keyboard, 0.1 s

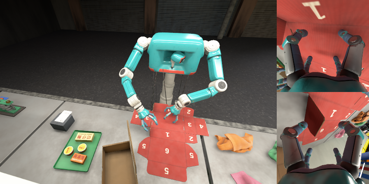R 84 731 546, 57 69 -44, 56 -72 -41, 100, tips 0 -57 123, 57 0 123, 0 57 123, -57 0 123. L 252 808 685, -37 93 8, 79 27 55, 100, tips 0 57 123, 56 0 123, 0 -57 123, -57 0 123. Base. Camera 1619, -1 62 78, 100 1 0

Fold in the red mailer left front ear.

L> x1
